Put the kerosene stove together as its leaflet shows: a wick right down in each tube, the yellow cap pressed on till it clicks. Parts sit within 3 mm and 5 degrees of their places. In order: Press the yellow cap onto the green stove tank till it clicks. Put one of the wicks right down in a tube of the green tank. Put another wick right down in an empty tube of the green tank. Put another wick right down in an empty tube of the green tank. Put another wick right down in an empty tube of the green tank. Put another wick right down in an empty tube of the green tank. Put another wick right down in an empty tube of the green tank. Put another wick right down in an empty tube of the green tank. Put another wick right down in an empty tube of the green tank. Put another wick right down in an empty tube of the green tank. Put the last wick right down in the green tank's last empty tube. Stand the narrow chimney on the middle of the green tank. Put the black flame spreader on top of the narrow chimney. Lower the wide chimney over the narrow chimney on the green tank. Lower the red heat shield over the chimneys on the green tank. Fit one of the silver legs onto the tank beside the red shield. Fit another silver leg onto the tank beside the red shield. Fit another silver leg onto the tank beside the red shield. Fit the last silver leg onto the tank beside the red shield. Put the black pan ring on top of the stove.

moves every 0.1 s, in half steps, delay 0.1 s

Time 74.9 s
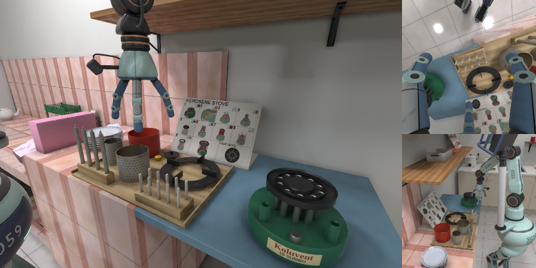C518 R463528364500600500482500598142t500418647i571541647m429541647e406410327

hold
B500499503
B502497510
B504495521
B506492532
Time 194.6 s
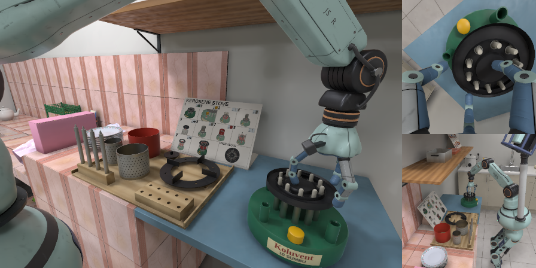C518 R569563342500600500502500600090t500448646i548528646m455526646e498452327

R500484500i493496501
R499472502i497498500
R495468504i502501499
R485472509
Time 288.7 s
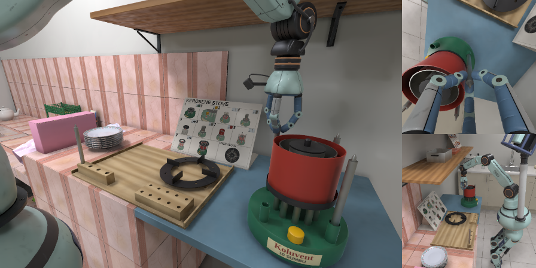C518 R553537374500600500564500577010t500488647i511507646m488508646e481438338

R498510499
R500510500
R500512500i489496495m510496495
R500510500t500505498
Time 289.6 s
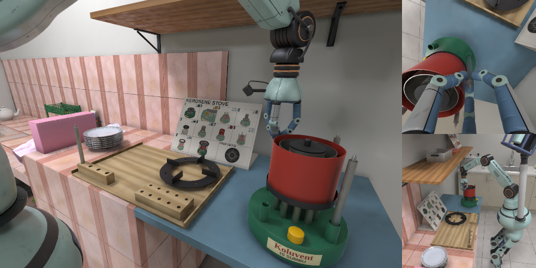C518 R553541373500600500564500577010t500489646i511508646m488508646e482439339

R500500500t500501500i498499499m502499499
R500498500t500499500i501501500m499500500
Rt500497500i503502500m497502500
R500494500t500495500i504503500m496503500
R500482500t500488500i510505500m490506500
R498468499i508503500m493503500
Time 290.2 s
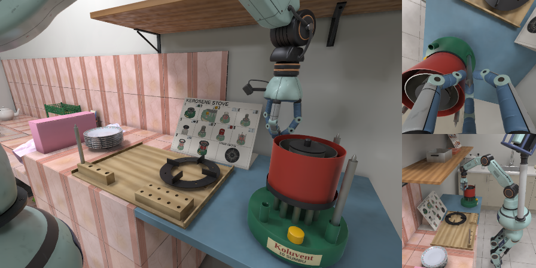C518 R553540373500600500564500577018t500484647i515510646m485510646e482439338

R491450503
R478440507
R450454515499502502500m499500500
R422478523
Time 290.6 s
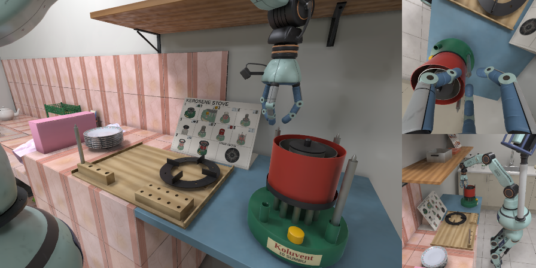C518 R549529375500600500564499577033t500475647i522512646m479512646e478435337

R404490530500504500500
R395494532500504500500
R394496530499504502500
R395498532499504502500
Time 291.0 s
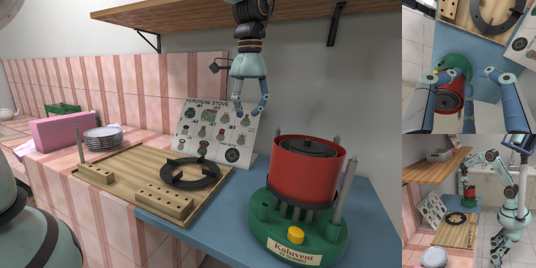C518 R528527381501600500566499575034t500475647i522512646m478513646e464425337

R394498533501504503500
R395498532501506503500
R395498532
R393500532502504501500
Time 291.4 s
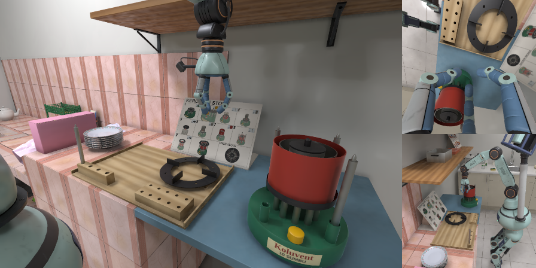C518 R504526388501600500569500572034t500475647i522512646m478513646e452419335

R394500530502506501500
R396500530499506502500
R398500531499506502500
R395502532501506503500
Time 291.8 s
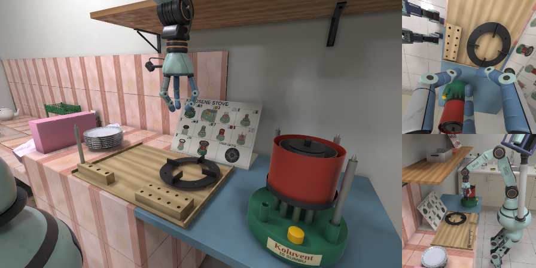C518 R480526394501600499572500569034t500475647i522512646m478513646e442415333

R394502530501504503500
R394504530501504503500
R394506533501506503500
R397506533501506503500
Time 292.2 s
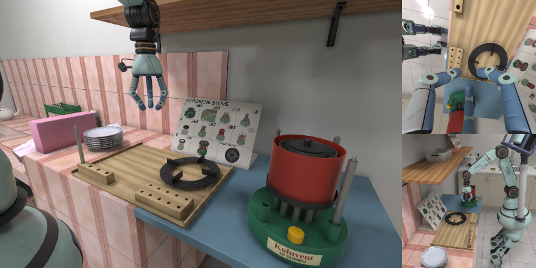C518 R457527401501600499575500567034t500475647i522512646m478513646e435414333

R396506530501506503500
R394508530
R395510532501504503500
R394512533501506503500
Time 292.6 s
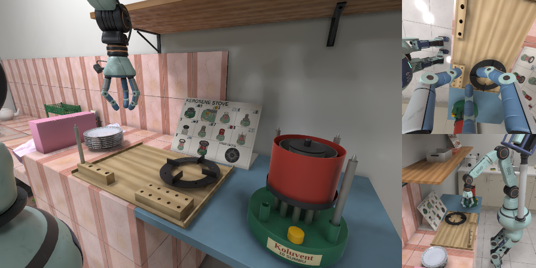C518 R433528407501600499577500564034t500475647i522512646m478513646e430414336

R395512532502506501500
R394512530502504501500
R394512530501504503500
R395514532501504503500
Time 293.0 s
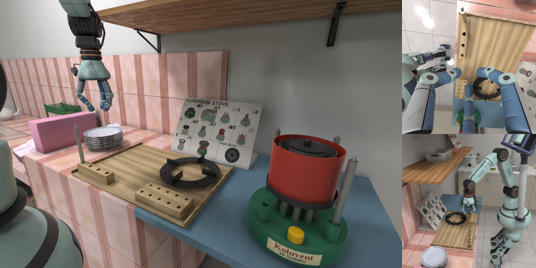C518 R410531414501600500580499561034t500475647i522512646m478513646e423417343

R395514532501504503500
R402512529
R422514523
R446518517499502502500
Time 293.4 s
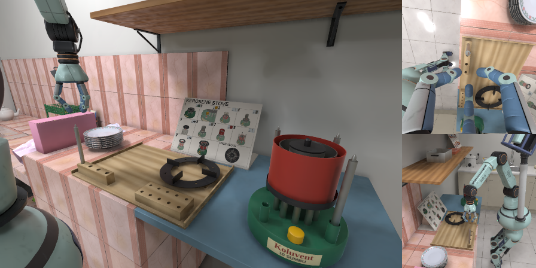C518 R388534420500600500581500559034t500475647i522512646m478513646e414422351

R472524510
R492528504502500501500
R500520500
R500510500
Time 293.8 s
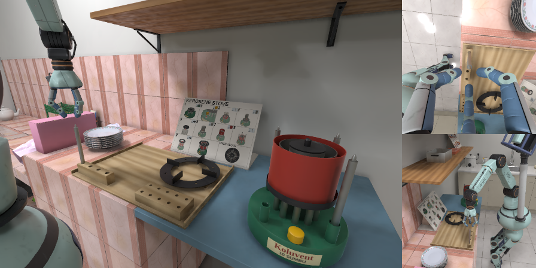C518 R383539422500600499581500558034t500475647i522512646m478513646e410426356

R500504500
hold
hold
R499520502t500506500i495497500m505497500
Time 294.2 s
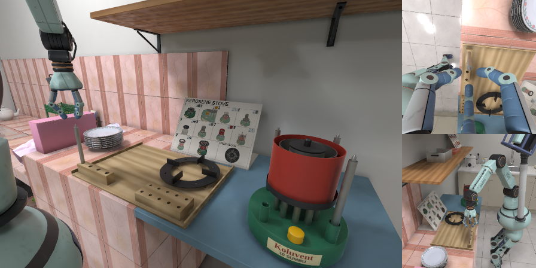C518 R383540422500600500581500558034t500475647i522512646m478513646e409426356

R499540504t500512500i490494500m510494500
R499554504t500511500i490494500m510494500
R499558502t500504499i495497498m505497498
R499542502t500513494i484491491m516491491
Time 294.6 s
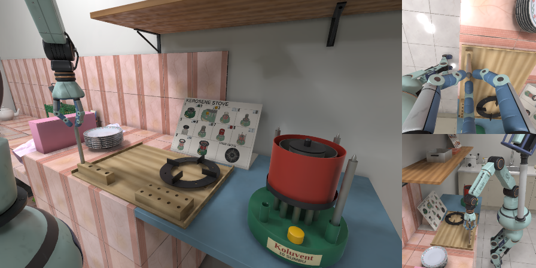C518 R382549422500600499581500558013t500486647i513507647m487507647e408429360

R500524500t500505498i495497497m505497497
R501512498t500506498i494496498m506496498
Rt500507497i493496497m507495497
Ri492495496m509494496
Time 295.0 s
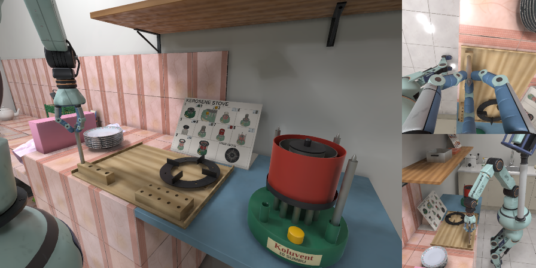C518 R382554422500600500581500558009t500487646i511506645m489507645e407432363

Rt500509496i491495496m510493495
Ri490494495m511493494
Rt500510495i489494494m512492493
Rt500511494i488493493m513492492
Rt500512494m514491492
R499500502i487492492m515490491
R500488500t500513493i486491491m515489490
R500472500t500514492i485491490m516489489
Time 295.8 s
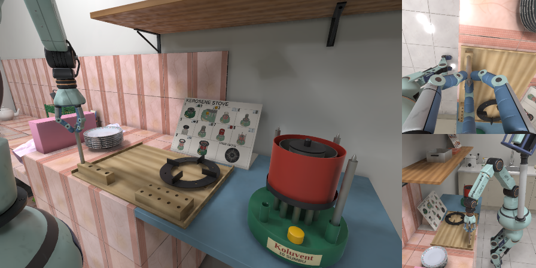C518 R382553422500600500581500558008t500488646i510506645m489507645e407432363

R500450500t500515492i483491490m517488489
R501436498
R505446496
R512466493
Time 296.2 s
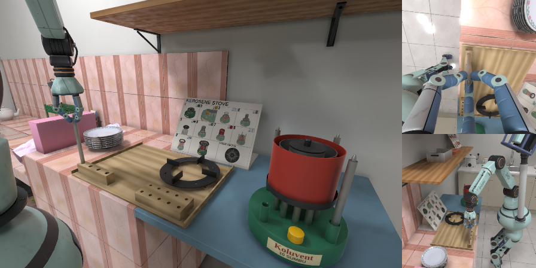C518 R383542422500600500581500558008t500488646i510506645m489506646e409428358

R532480485500502500500i485491490m517489489
R555486471t500514493i486491491
R576486461500502500500m516489490
R589486453498504499500
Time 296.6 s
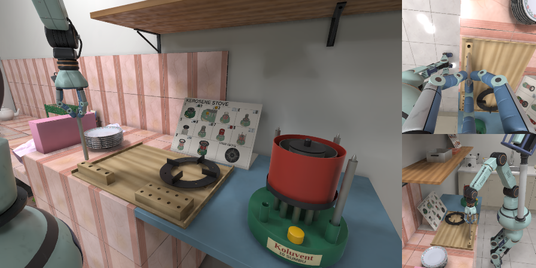C518 R391538417500600500582500557008t500488646i510505645m489506646e413423352

R592484451498504499500
R592484451498504499500t500513493i487492492m514490490
R595484450498504499500i487493493m514490491
R595484450498504499500i488493493
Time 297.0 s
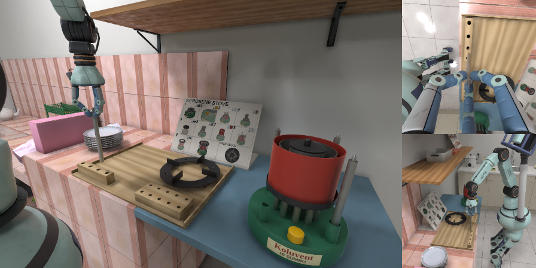C518 R412534407499600500584501555008t500488646i510505645m489506646e422416342

R594486452499506497500m513490491
R594486452499506497500
R595488450498506499500
R594490452498504499500t500512494m513490492
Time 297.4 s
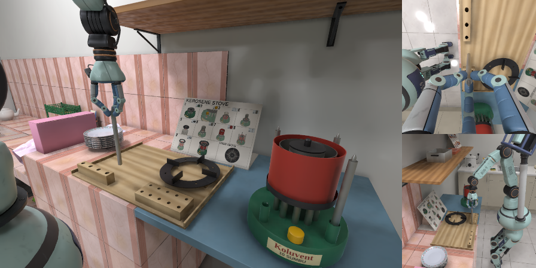C518 R433531396499600500586501551008t500488646i510506645m489506646e428412331

R596490453499504497500
R597490451499506497500
R595494450499506497500i489493493
R597496451499506497500
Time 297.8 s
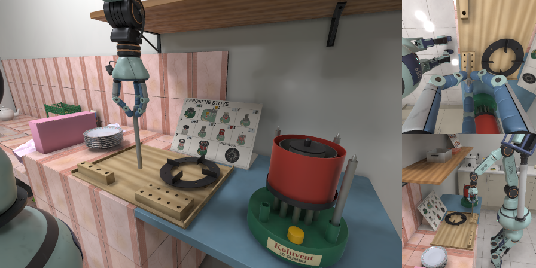C518 R454529385499600500588501548008t500488646i510506645m489506646e431410323

R596496453498506499500
R597496451498506499500
R600496451
R599496452498504496500
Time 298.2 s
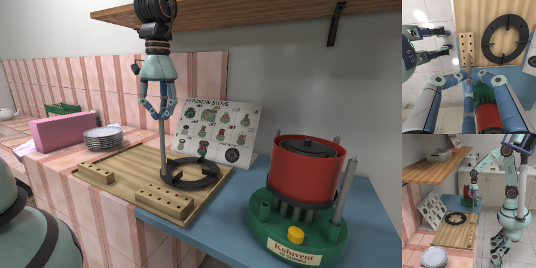C518 R475528374499600501590501544008t500488646i510506645m489506646e434410321

R597496451498506496500
R597494451499506497500
R597492451498506499500
R597492451498504499500
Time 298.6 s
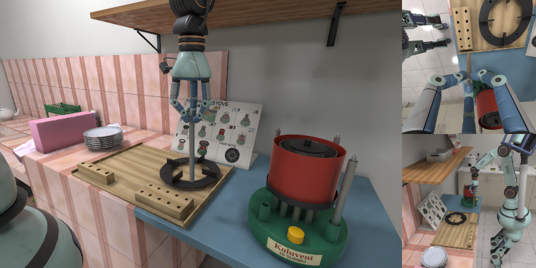C518 R496527364499600501592500540008t500488646i510506645m489506646e440411321

R599492452499504497500i490494494m512490492
R597494451499504497500
R597492451498504499500
R597492451498504499500
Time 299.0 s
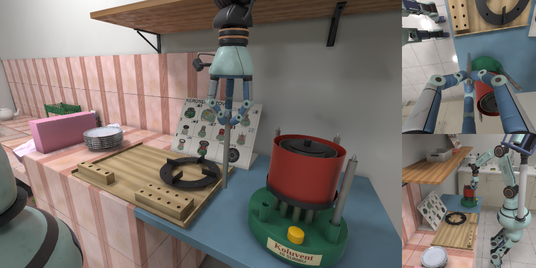C518 R517525353499600501593500537009t500488646i510506645m489506646e450414323

R587494455
R576494461498502499500
R552496472
R532502485499502497500
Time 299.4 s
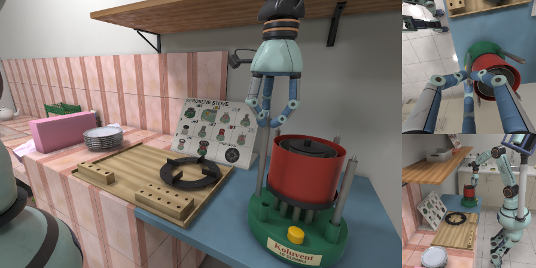C518 R535524344499600500594501535009t500488646i510506645m489506646e461418322

R513504494
R504504498
hold
R500502500
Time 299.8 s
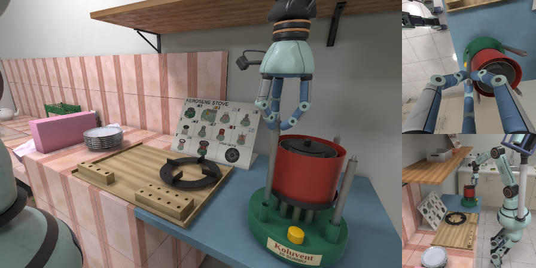C518 R538525342500600500594500535009t500488646i510506645m489506646e464420322

hold
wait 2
R500502500
R500504500
R500508500
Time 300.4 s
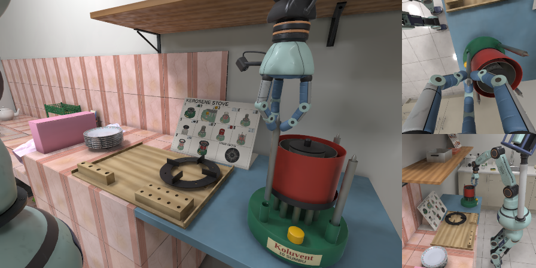C518 R538525342500600500594500535009t500488646i510506645m489506646e464420322

R500510500
R500510500
R498510499
R498510499
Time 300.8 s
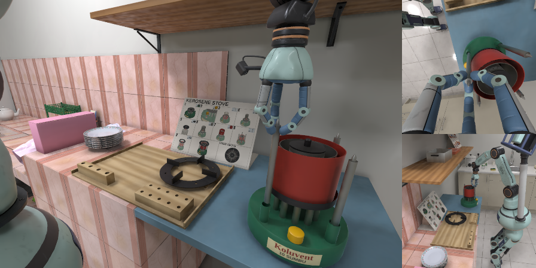C518 R538527342500600500594500535009t500488646i510506645m489506646e465420322

R500508500
R502508501
R500508500
R500510500
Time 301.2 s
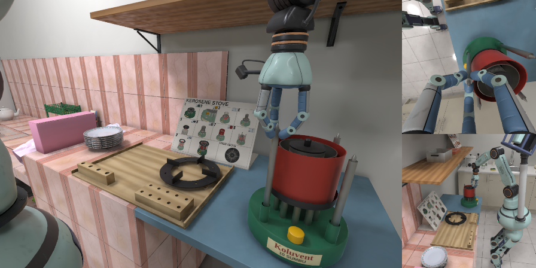C518 R538530342500600500594500535009t500488646i510506645m489506646e466421323

R500510500
R500510500t499513493i491494495m512489491
R500510500
R500512500
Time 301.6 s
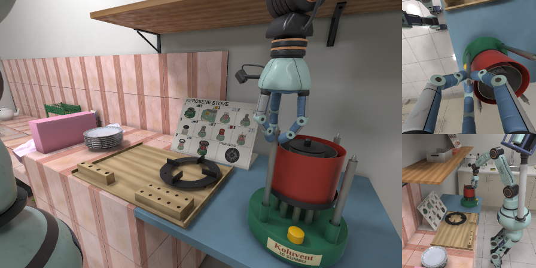C518 R538532342500600500594500535009t500488646i510506645m489506646e467422323

R500512500
R500510500
R499510502
R499512502
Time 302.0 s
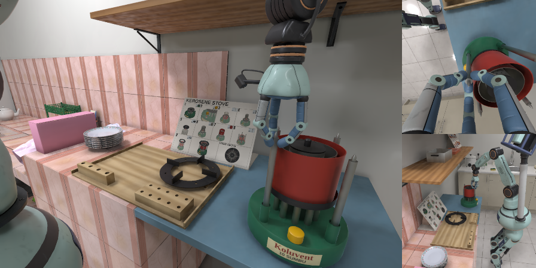C518 R538534342500600500594500535009t500488646i510506646m489506646e468422323

R502512501
R502510501
R500510500
R500512500
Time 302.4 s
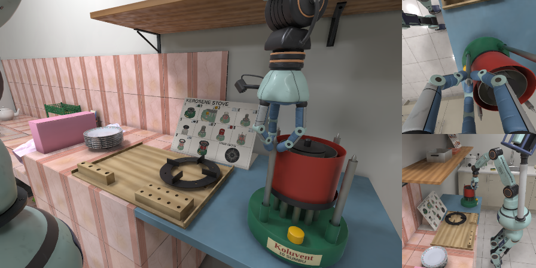C518 R538537343500600500594500535009t500488646i510506646m489506646e469423324

R500512500
R500510500
R500510500
R500508500
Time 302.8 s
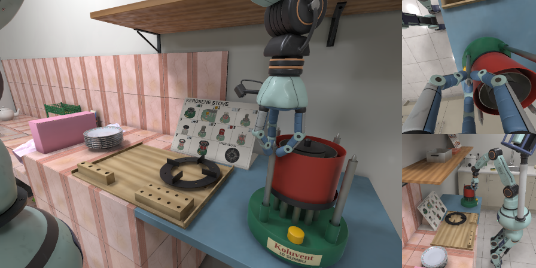C518 R538539343500600500594500535009t500488646i510506646m489506646e470424324

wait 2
Rt500507497i495497498m507494496
R500500500t500499500i499500500m501500500
R500498500t500498500i502501500m498501500
R500496500t500496500i504502500m497502500
R500484500t500490500i510506500m491505500
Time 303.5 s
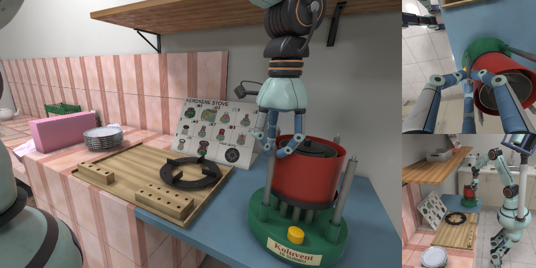C518 R538540343500600500594500535012t500486647i511506646m488507646e470424324

R499470502t500478500i520511500m480511500
R494470501t500471500i527516500m473516500
R483478503t500465500i532519501m468519501
R463488509t500469500i528517500m472516500
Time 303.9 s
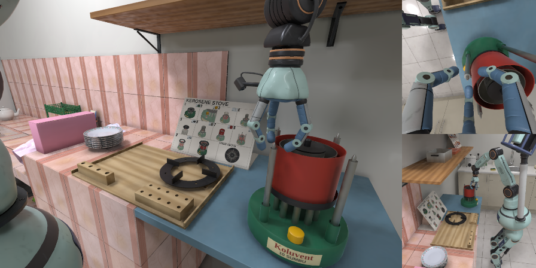C518 R538535343500600500594500535053t500464647i529517646m470517646e468422324

R440496518500502500500
R419506528i509505499
R410512539499502497500
R411518551m499501500
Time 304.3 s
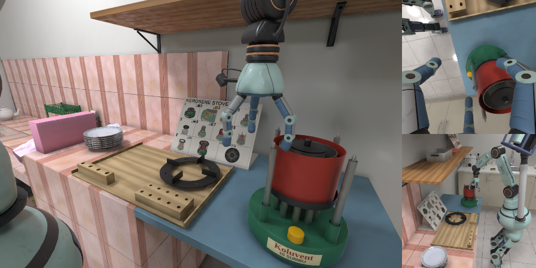C518 R525534347501600500594499534115t500434647i556533647m444532647e459418324

R417522560501504498500
R430530566
R440536573503502499500
R448542578503504499500
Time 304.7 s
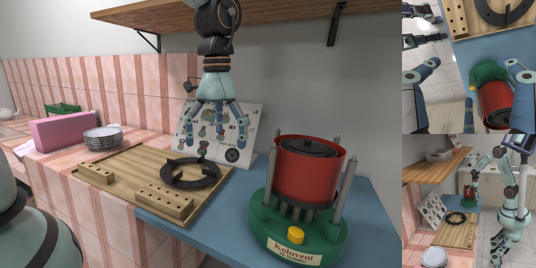C518 R507539359503600500595497532117t500433647i557533647m442533647e451415327

R454546585501504498500
R457548587502502497500
R456552588504502498500
R454552587504504498500
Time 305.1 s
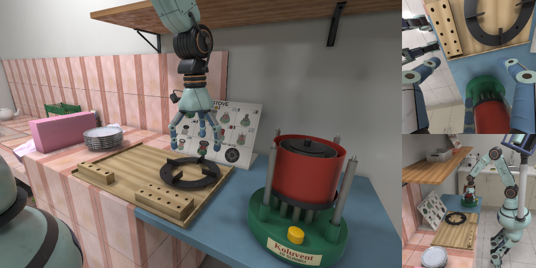C518 R496549377506600500595495530117t500433647i557533646m442533647e452420337

R453552586
R451552585503504499500
R451554585502504497500
R449554584
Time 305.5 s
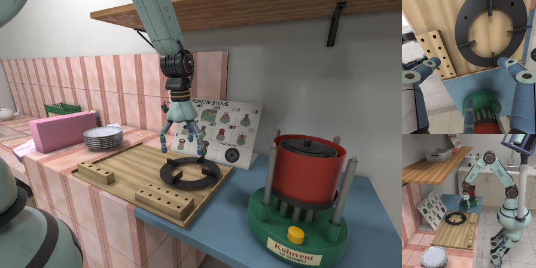C518 R486560396507600501596493527117t500433647i557533646m442533647e452428351

R451552578503502499500
R457546565503502499500
R469538547
R483534525
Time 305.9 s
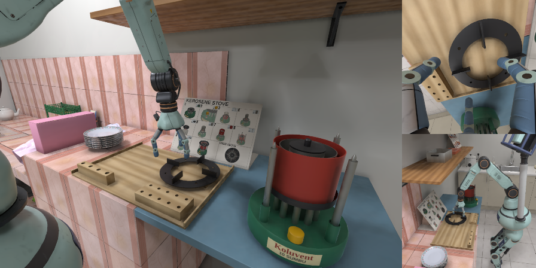C518 R475571413509600501596491525117t500433647i557533646m442533647e449438365

R494530508
R500520500
R501510498
hold
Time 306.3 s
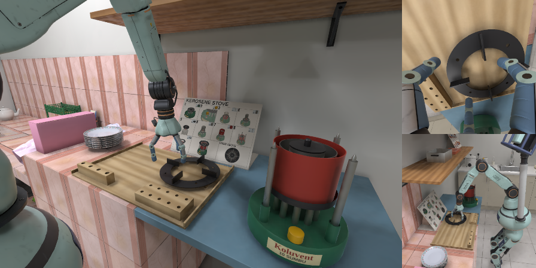C518 R473578416509600502596491525117t500433647i557533646m442533647e449443369

hold
R502500501
hold
hold
hold
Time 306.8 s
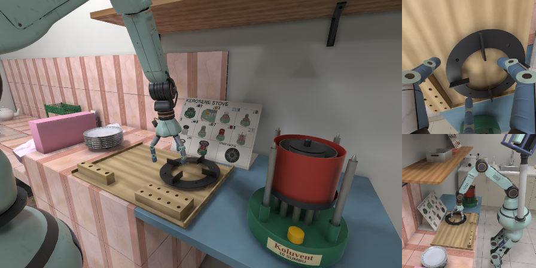C518 R473578416509600502596491525117t500433647i557533646m442533647e450443369

R502518497501500498500
R505536496501498498500
R504550498
R501554498
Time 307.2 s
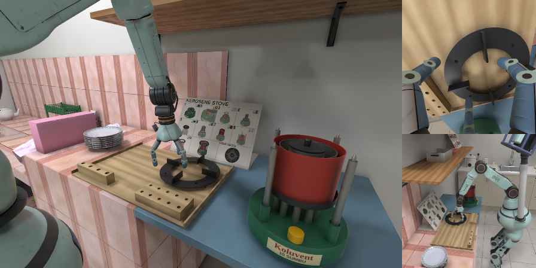C518 R474583416509600502596490526117t500433647i557533646m442533647e450445371

R500548500
R500536500
R500528500
R500520500
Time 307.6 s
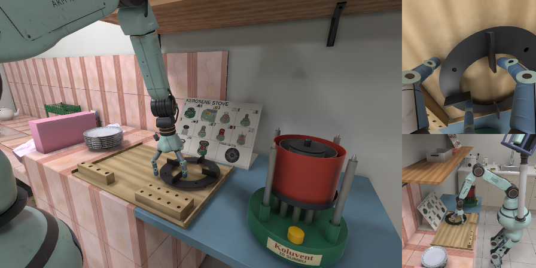C518 R474593415509600502596490526117t500433647i557533646m442533647e452453375

R500510500
hold
R500504500
R500504500501500498500
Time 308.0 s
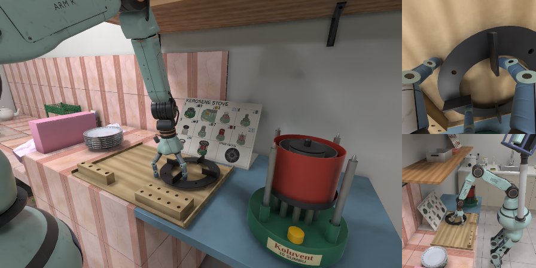C518 R474595415509600502596491526117t500433647i557533646m442533647e453455376

hold
hold
R500498500t500506500i495497500m504498500
R500494500
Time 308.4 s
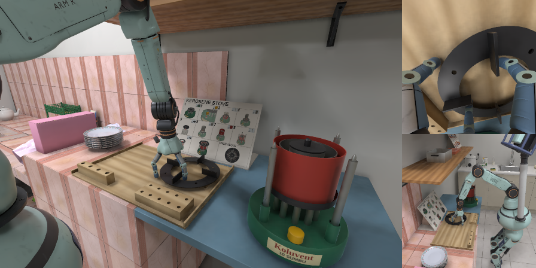C518 R474595415509600503596491526116t500434647i557533646m442533647e453455376

R500492500m504498500
R500496500t500498500i495497500m504498500
Rt500497500i495497500m504498500
Ri495497500m504497500
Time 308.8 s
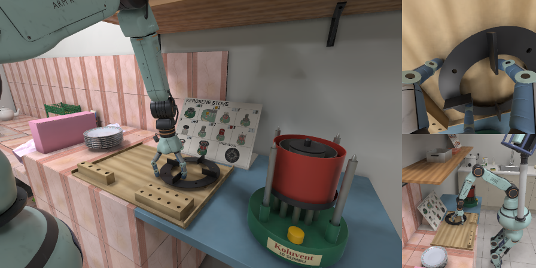C518 R474594415510599503596490526106t500436647i551529646m448530647e452454376

Ri500500501m504497500
Rt500507500i493496500m506496500
Rt500518500i479488498m520489499
Rt500528498i466480493m533481494
Rt500530497i463478491m537479492
Rt500530497m536479492
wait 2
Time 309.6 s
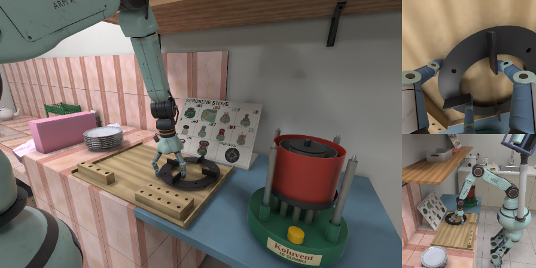C518 R474594415510600503596490526099t500439647i548528647m452528647e453454376

R500486500
R500468500
R501440498
R503416492
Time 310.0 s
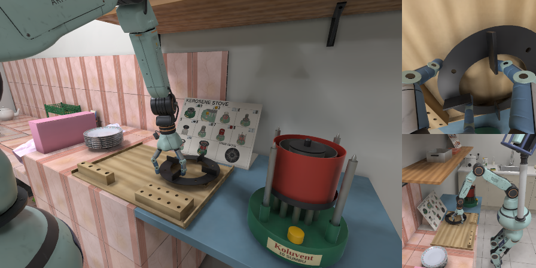C518 R474589415509600503596491526099t500439647i548528647m452528647e452451375

R508402488501498498500
R512400482
R519402472498498499500
R523410462
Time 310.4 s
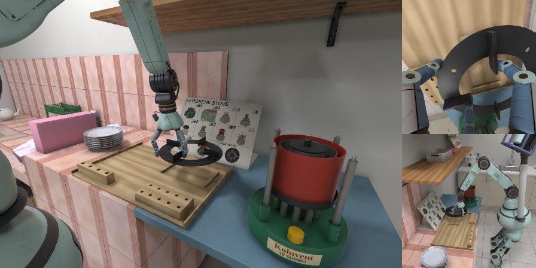C518 R476568412509600503596490527099t500439647i548528647m452528647e449437364

R530416455
R535420447501498498500
R539428437
R542438432498498499500
